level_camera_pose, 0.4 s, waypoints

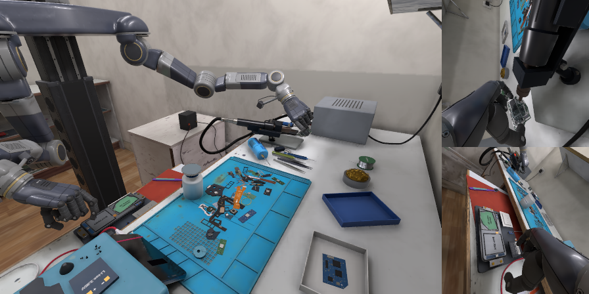R -371 387 382, 17 98 -11, 96 -14 23, 42, tips 15 7 117, 15 85 119, 7 43 74, -10 40 66, -21 39 59. L 317 333 766, 57 82 -3, 5 0 100, 39, tips 15 -10 113, 15 -82 112, 6 -45 63, -10 -43 56, -22 -42 51. Base. Camera 1149, -2 45 89, 100 4 0
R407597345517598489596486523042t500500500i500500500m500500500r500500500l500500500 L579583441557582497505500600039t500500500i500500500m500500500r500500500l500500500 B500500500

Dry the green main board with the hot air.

R407597345516598490596486523041t500501500 L579583442557582497505500600023t501481496i502518495r500501501l500501500
